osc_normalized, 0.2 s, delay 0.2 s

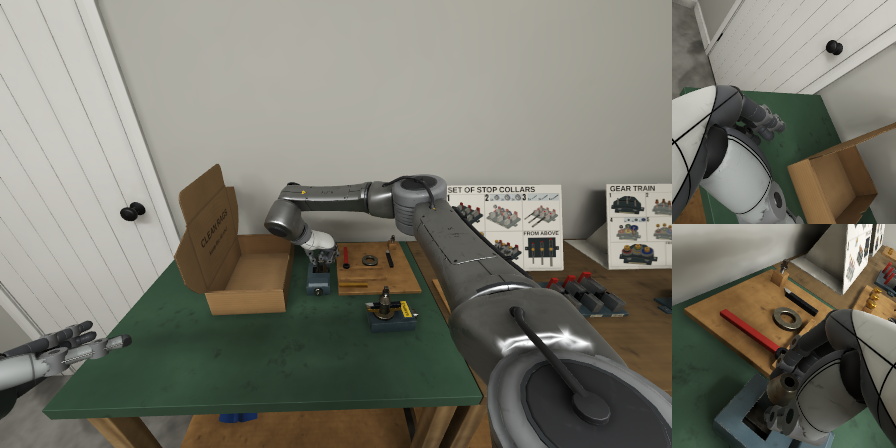R 691 -386 76, 20 -7 -98, -33 -95 0, 22, tips 16 32 134, 26 70 135, 7 70 135, -11 47 60. L 520 91 257, 43 -86 -29, -77 -51 37, 104, tips 9 10 133, 25 -112 135, 6 -113 135, -11 -113 131. Base. Camera 131 -52 572, 72 -50 -49, -57 -82 0

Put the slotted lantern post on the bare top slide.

[0.004, 0.001, 0.005, -0.009, -0.006, -0.001, 0.88, 0.000, 0.000, 0.000, 0.000, 0.000, 0.000, 0.000, 0.000, 0.000, 0.000, 0.000, 0.000, 0.000, 0.000, 0.000, 0.000, 0.000, 0.000, -1.00, 0.000, 0.000, 0.000, 0.000, 0.000, 0.000, 0.000, 0.000, 0.000, 0.000, 0.000, 0.000, 0.000, 0.000, 0.000]
